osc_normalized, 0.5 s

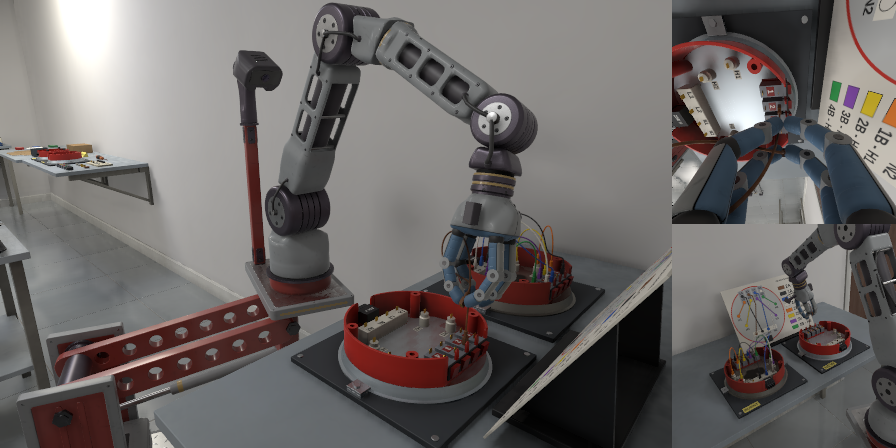R 419 -550 132, -25 -13 -96, 36 -93 3, 0, tips 18 -8 147, 18 8 146, -18 7 146, -18 -9 146. Base. Camera 23 -1037 414, 34 90 -27, 93 -36 -2

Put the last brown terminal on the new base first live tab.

[-0.044, 0.135, 0.036, 0.200, -0.501, 0.018, 1.00, 0.000, 0.000, 0.000, 0.000, 0.000, 0.000, 0.000, 0.000, 0.000, 0.000, 0.000, 0.000, 0.000, 0.000, 0.000]
